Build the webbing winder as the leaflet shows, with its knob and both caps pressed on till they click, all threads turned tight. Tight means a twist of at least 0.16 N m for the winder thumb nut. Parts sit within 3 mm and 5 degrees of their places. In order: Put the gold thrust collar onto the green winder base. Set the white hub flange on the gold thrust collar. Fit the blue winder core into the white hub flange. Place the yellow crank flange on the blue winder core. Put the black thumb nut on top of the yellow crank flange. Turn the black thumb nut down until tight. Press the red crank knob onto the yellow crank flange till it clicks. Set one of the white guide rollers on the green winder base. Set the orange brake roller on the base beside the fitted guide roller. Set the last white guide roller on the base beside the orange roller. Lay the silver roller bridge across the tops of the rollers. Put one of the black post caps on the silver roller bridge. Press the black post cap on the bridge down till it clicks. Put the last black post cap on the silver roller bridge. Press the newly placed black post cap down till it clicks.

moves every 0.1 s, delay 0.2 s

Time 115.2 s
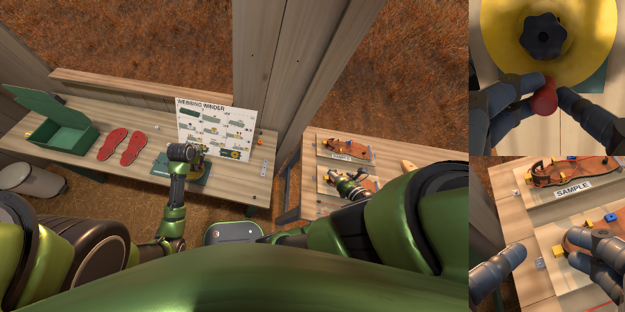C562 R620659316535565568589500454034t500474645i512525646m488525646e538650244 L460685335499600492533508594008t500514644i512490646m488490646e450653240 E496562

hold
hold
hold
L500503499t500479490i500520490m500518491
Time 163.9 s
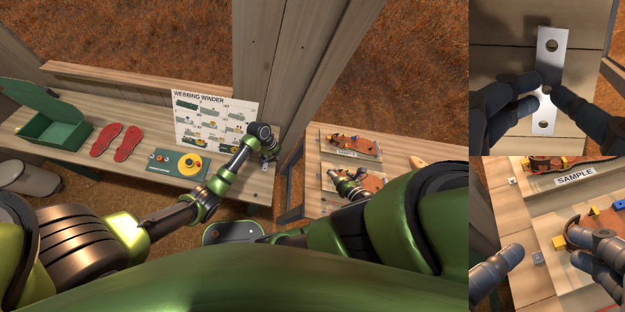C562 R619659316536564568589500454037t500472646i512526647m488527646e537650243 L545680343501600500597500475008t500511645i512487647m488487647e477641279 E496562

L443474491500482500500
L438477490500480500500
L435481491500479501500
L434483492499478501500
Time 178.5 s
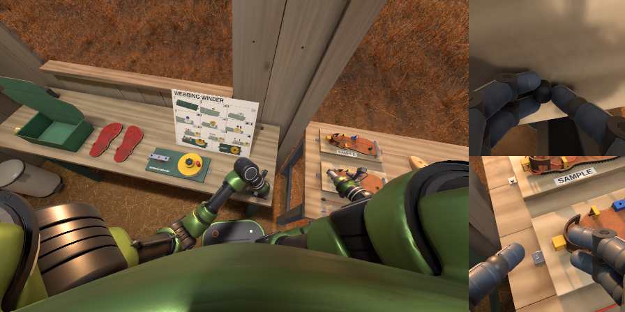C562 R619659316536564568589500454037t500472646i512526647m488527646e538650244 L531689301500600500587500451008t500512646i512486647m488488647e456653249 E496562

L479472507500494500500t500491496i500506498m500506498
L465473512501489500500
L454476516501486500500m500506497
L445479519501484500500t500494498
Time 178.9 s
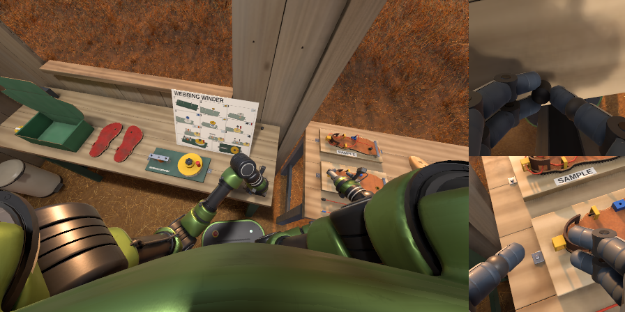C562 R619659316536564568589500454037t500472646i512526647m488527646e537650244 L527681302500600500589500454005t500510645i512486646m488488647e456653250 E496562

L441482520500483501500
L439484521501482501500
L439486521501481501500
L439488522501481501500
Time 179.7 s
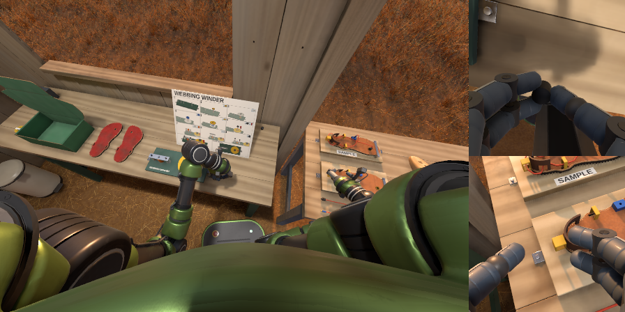C562 R619659316536564568589500454037t500472646i512526647m488527646e538650244 L487670316500600501600500495005t500510645i512487646m488489646e450653243 E496562

L438493522501481502500
L438493523501481501500
L437494523501481501500
L437495523501481502500
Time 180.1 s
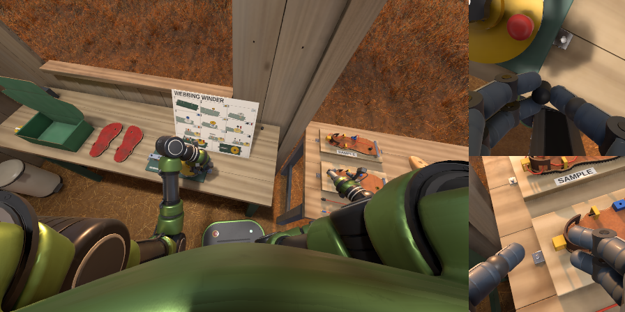C562 R619659316536564568589500454037t500472646i512526647m488527646e538650244 L466667324499600502599501517005t500510645i512487646m488489646e450653244 E496562

L437496523500482502500
L437497523500482502500
L437498523500481501500
L438499522501481501500
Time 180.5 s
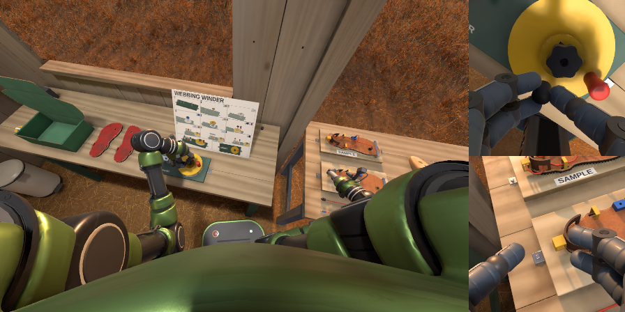C562 R619659316536564568589500454037t500472646i512526647m488527646e538650244 L444665331498600502592501539005t500510645i512487646m488489646e448653250 E496562

L438500522501481502500
L438502522501481502500
L439504522500481502500
L443507521500483501500
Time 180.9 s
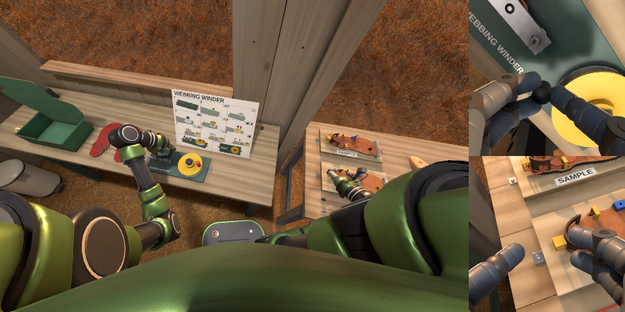C562 R619659316536564568589500454037t500472646i512526647m488527646e538650244 L423665339497600501581502558005t500510645i512487646m488489646e443651259 E496562

L449510519500485501500
L461514514500488501500
L473516509501491501500
L486512505
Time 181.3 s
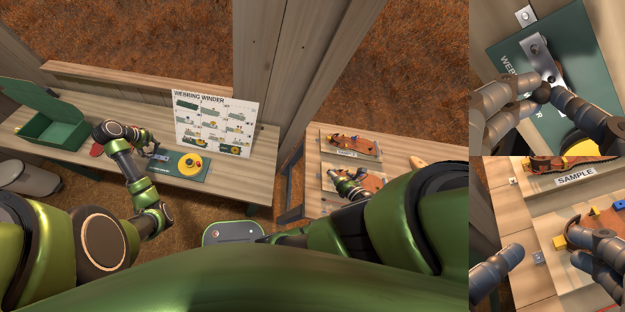C562 R619658316536564568589500454037t500472646i512526647m488527646e538650244 L403668346496600500568503573005t500510645i512487646m488489646e436649266 E496562

L494506501
hold
L500500499500500501500
hold
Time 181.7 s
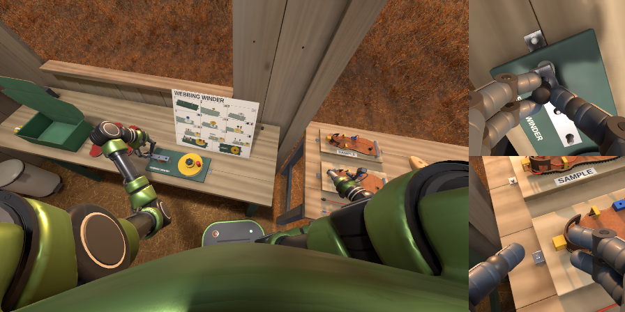C562 R619658316536564568589500454037t500472646i512526647m488527646e538650244 L398672348496600500563503577005t500510645i512487646m488489646e433648268 E496562

hold
L502502500499500500500
L503505501499500499500
L502507501
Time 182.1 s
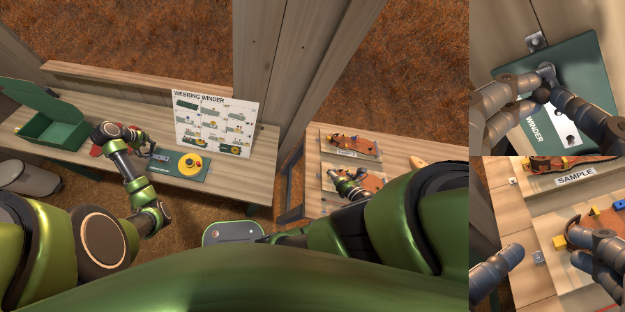C562 R619658316536564568589500454037t500472646i512526647m488527646e538650244 L398672348495600500563503577005t500510645i512487646m488489646e433648267 E496562

L501507500
L500507499
L501507498
L501505499
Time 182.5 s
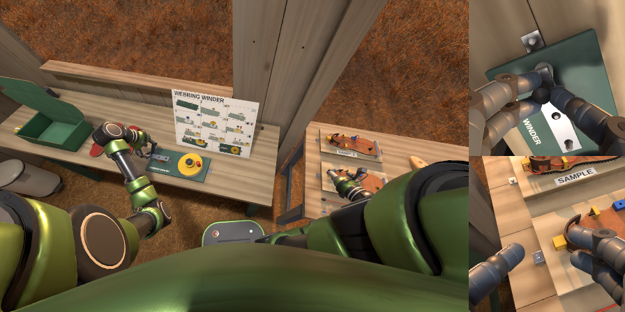C562 R619658316536564568589500454037t500472646i512526647m488527646e538650244 L398675348496600499563503577005t500510645i512487646m488489646e434648268 E496562

hold
hold
hold
Lt500495498i500505498m500504499
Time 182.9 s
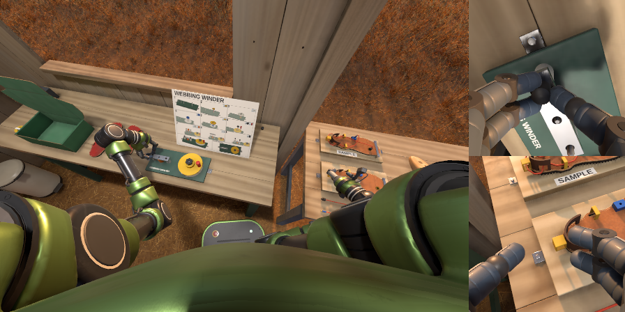C562 R619658316536564568589500454037t500472646i512526647m488527646e538650244 L398677348496600499563504577005t500510645i512487646m488489646e434648267 E496562

Lt500498500i500502500m500501500
Lt500501500i500499500m500499500
Lt500502500i500498500m500498500
Lt500503500i500497500m500497500
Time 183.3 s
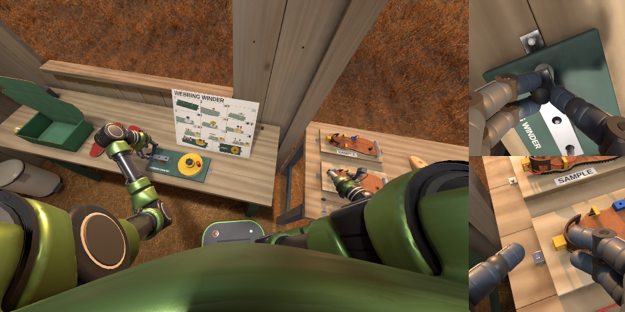C562 R619658316536564568589500454037t500472646i512526647m488527646e538650244 L398676348496600499563504577006t500510645i512486646m488488646e434648267 E496562

Lt500503500i500497500m500497500
Lt500503500i500497500
hold
Lt500503500i500500499
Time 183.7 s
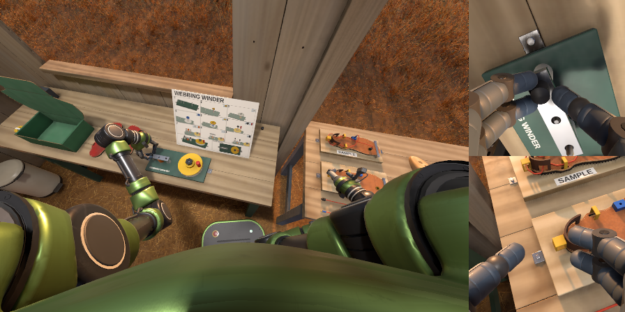C562 R619658316536564568589500454037t500472646i512526647m488527646e538650244 L398676348496600499563503577012t500513645i512483646m488485646e434648267 E496562

Lt500503500i500501500
L500499498t500503500m500499500
L498495497500500498500
L497490496501500496500
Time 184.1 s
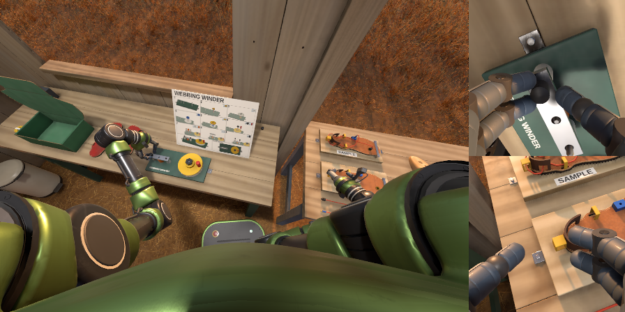C562 R619658316536564568589500454037t500472646i512526647m488527646e538650244 L398676348496600499563503577016t500516645i512483646m488484646e434648267 E496562

L496486496501500496500
L496486494
L493489491
L491494488
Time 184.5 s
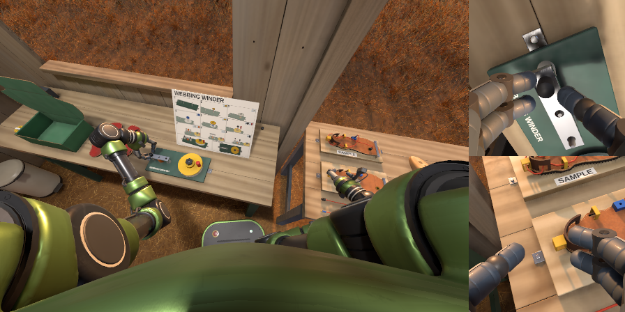C562 R619658316536564568589500454037t500472646i512526647m488527646e538650244 L397673347500600500563500577018t500518645i512483646m488483646e433648267 E496562

L492499490
L496504494
L499508497
L501512499
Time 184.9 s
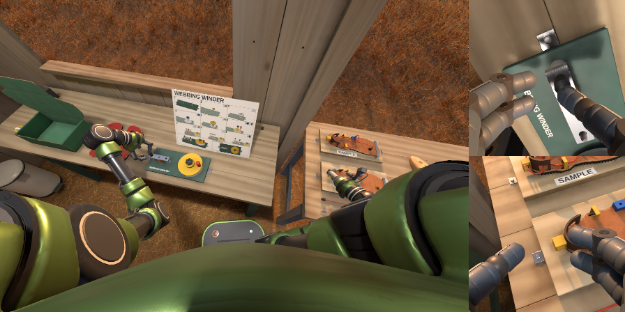C562 R619658316536564568589500454037t500472646i512526647m488527646e538650244 L395672344500600500563500577018t500518645i512483646m488483646e432648267 E496562

L501515498
L500518498t500502501
Lt500504502
Lt500505503
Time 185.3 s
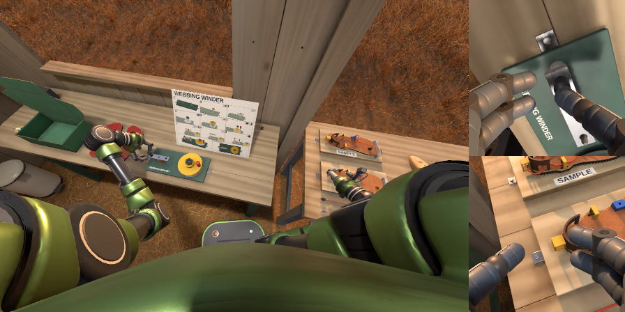C562 R619659317536564568589500454037t500472646i512526647m488527646e537650244 L394673345500600501563499577015t500515643i512483646m488483646e431648267 E496562

L498510497t500506504
L499504497t500507505
L499499497t500507505
L500495499t500507505
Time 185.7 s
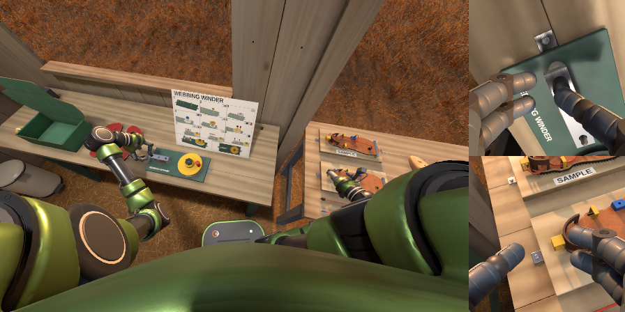C562 R619659317535564568589500454037t500472646i512526647m488527646e537650244 L394673345500600502563498577015t500515643i512483646m488483646e431648267 E496562

L505495504
L509496509
L510501510t500500499
L508507507t500497497
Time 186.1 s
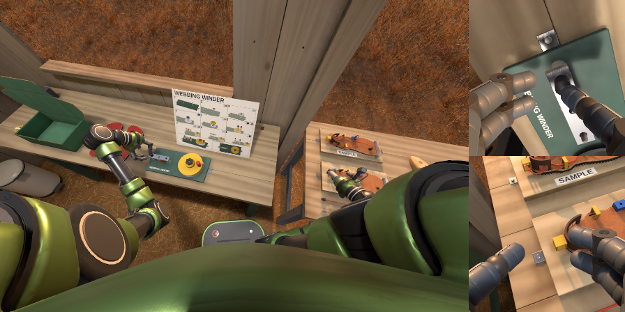C562 R619658316536564568589500454037t500472646i512526647m488527646e538650244 L395672345500600500563500577022t500522648i512483646m488483646e432648267 E496562

L505512504t500496497
L502513501
L500509500
L500505499
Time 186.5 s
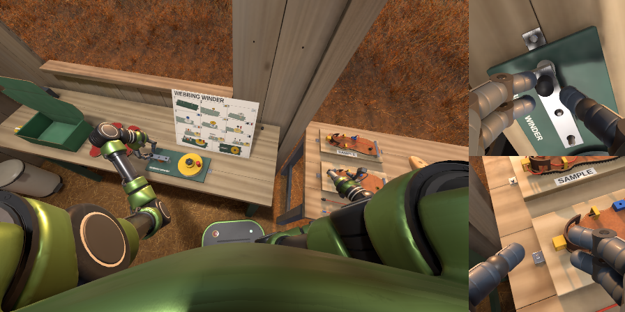C562 R619658316536564568589500454037t500472646i512526647m488527646e538650244 L398674348500600500563500577019t500519646i512483646m488483646e433648268 E496562

hold
hold
hold
hold
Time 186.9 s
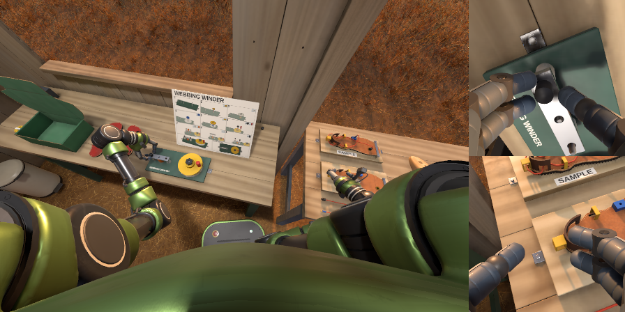C562 R619658316536564568589500454037t500472646i512526647m488527646e538650244 L398676348500600500563500577018t500518645i512483646m488483646e433648267 E496562

hold
L501499499
L501498499
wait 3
Lt500496500i500503500m500503500
Li500504500m500504500
Lt500495500i500504500
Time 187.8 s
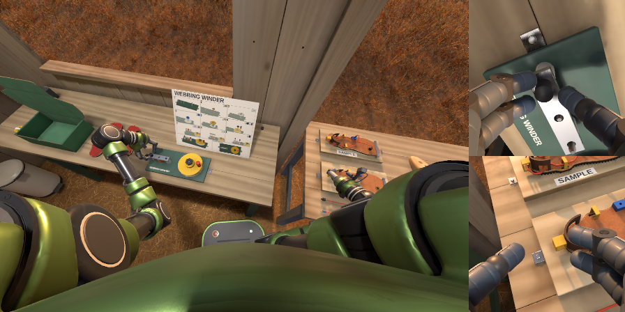C562 R619658316536564568589500454037t500472646i512526647m488527646e538650244 L398676348500600500563500577018t500518645i512483646m488483646e433648267 E496562

Lt500495500i500504500m500504500
Lt500495500i500504500m500504500
Lt500501500i500500501m500504500
Lt500501500m500504500
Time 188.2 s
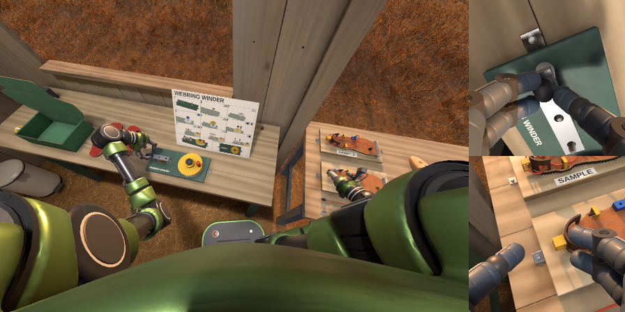C562 R619658316536564568589500454037t500472646i512526647m488527646e538650244 L398676348500600500563500577009t500513646i512487647m488488646e433648267 E496562

Lt500497499i500503499m500501500
Lt500492498i500505498m500503499
Lt500493498
Li500505498m500504498
L500499499t500494498
L500498499t500494497m500504498
Li500505498
Lt500493497m500504498
Li500506498
Lt500492497m500505498
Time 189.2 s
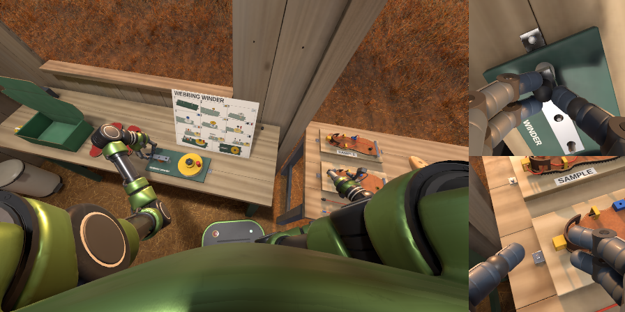C562 R619658316536564568589500454037t500472646i512526647m488527646e538650243 L398676348500600500563500577006t500512645i512488647m488490646e433648267 E496562

Li500507498m500506498
R499500500500499500500t500504500i500497500m500496500 Lt500494497i500505498m500504498
R493501508499496499500t500503500i500498500m500498500 Lt500498499i500502499m500501499
R485501517498491498500t500507498i500495499m500496499 Lt500501500i500499500m500499500
R475502528497486497500t500501500i500499500m500499500 Lt500502500i500497500m500498500
R469502535497483497500t500505499i500496499m500496499 Lt500503500i500496500m500496500
R464503541497481497500t500499501i500500501m500499501 L501498499t500504500i500495500m500495500
